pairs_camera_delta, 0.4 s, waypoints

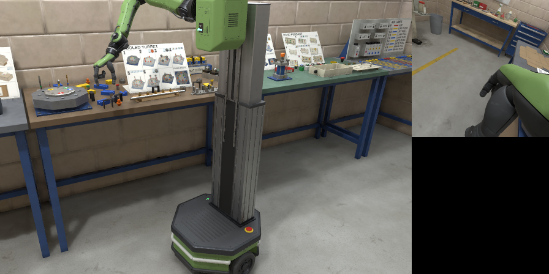R -479 -259 1596, 10 98 17, -81 18 -56, 41, tips 15 7 124, 15 84 126, 6 43 75, -10 40 66. Base. Camera 1472, 3 -91 -41

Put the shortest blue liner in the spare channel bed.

position x=-60 y=-21 z=+67 rotation rx=-2.9 ry=-2.7 rz=-3.9 grip=-5 thumb thumb_x=+0 thumb_y=+4 thumb_z=+0 index index_x=+0 index_y=-1 index_z=+0 middle middle_x=+0 middle_y=+0 middle_z=+0 ring ring_x=+0 ring_y=+0 ring_z=+0 | base forward=+0 left=+0 turn_left=+0.0
